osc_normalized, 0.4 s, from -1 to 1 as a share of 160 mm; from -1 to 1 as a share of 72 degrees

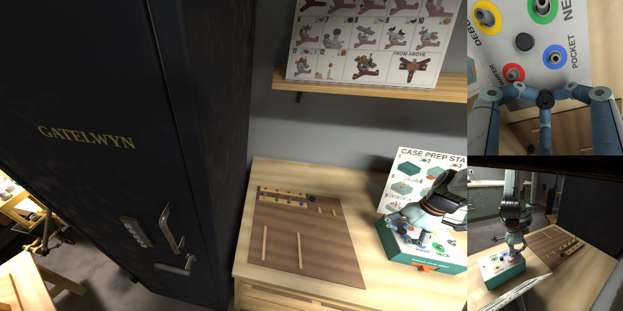R 464 -300 950, 0 0 -100, -67 74 0, 23, tips 0 -19 134, 17 10 133, -17 10 133. Base. Camera 53 227 1567, 74 15 -65, 20 -98 0

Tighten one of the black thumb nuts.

[0.000, 0.000, 0.000, 0.000, 0.000, -0.093, 0.92, 0.000, 0.025, -0.024, -0.041, -0.026, -0.033, 0.046, -0.032, -0.038, 0.000, 0.000, 0.000]
